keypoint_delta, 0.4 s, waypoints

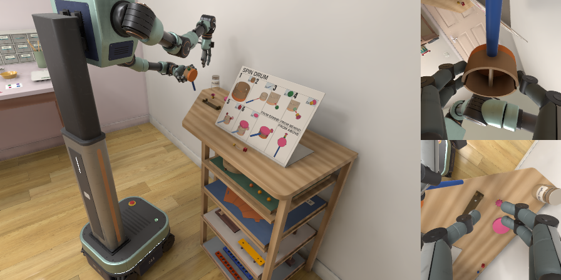R -20 404 1569, -5 100 7, 29 -5 96, 29, tips 0 -23 145, 12 22 147, -12 23 147. L -107 435 1448, 60 -9 -79, 67 -48 56, 65, tips 0 42 145, 12 -40 146, -12 -41 146. Base. Camera 1544, 2 52 86, 100 -3 0

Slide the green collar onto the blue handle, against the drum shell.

R499496501497501491503500510t500495500i500505500m500505500 L487502489466496469484491499t500477495i500515498m500516497 B500500500
